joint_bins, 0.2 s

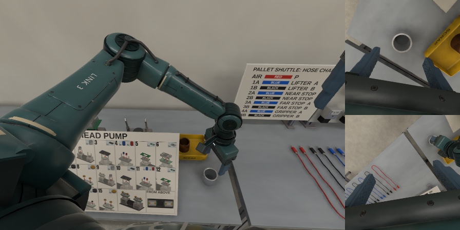R joints 135 35 -104 99 -52 97 -118, 394 -136 477, 0 0 -100, 0 100 0, 110. L joints 100 16 -121 95 99 -62 33, 441 54 142, -1 1 -100, 65 76 0, 82. Torso joints 455. Base. Head 29 40. Camera 104 41 612, 67 37 -64, 48 -88 0

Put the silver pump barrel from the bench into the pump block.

129 127 128 127 129 129 128 255 118 122 119 120 122 139 129 190 126 128 128 128 128 128
